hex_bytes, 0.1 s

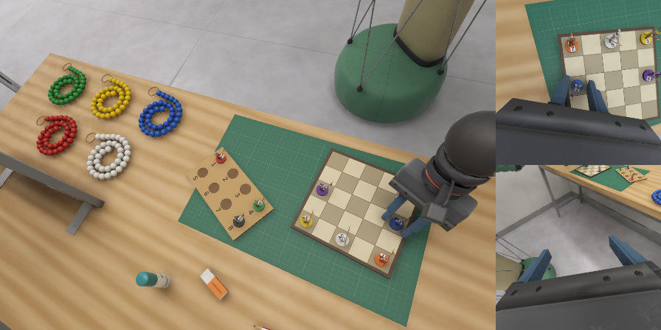R -127 463 909, 41 52 -75, -85 -9 -52, 110. L 174 581 128, -34 90 -28, -64 0 77, 33. Camera 607, -17 89 42, 98 19 0

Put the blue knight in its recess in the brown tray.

8008008008008008000008057FA80D800800800B26
